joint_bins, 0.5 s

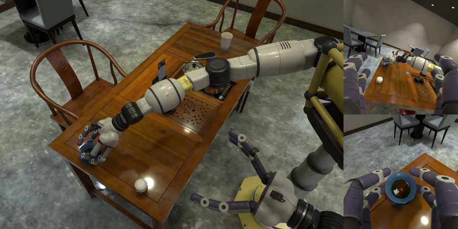R joints 78 7 -88 29 -116 30 -65, 1223 -192 824, 78 14 -61, 18 -98 0, 54, tips 29 -43 233, 29 37 232, -29 50 234, -29 -50 234. L joints 29 38 -12 138 -126 55 -56, 681 175 1209, 72 -69 -7, -63 -69 35, 202, tips 29 117 235, 29 -117 234, -29 -117 234, -29 117 234. Torso joints 603. Camera 887 515 1911, -10 -63 -77, -99 13 2

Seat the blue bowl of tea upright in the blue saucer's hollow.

127 127 128 125 129 126 126 76 128 125 129 128 133 129 128 133 129 128 123 129 128 128 128 128 128 128 128 255 128 128 128 128 128 128 128 128 128 128 128 128 128
